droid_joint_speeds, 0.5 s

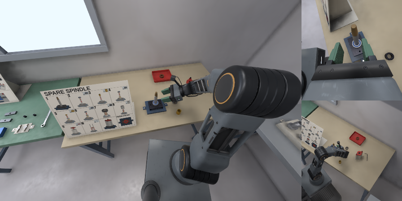R joints 6 13 127 65 71 42, 403 125 145, -2 86 -50, 100 2 0, 51. Torso joints 465. Base. Head 5 54. Camera 13 173 633, 58 5 -81, 9 -100 0

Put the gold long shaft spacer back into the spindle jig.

[0.49, 0.08, 0.00, -0.33, 0.23, -0.24, 0.49, 0.000, 0.000, 0.000, 0.000, 0.00, 0.00]
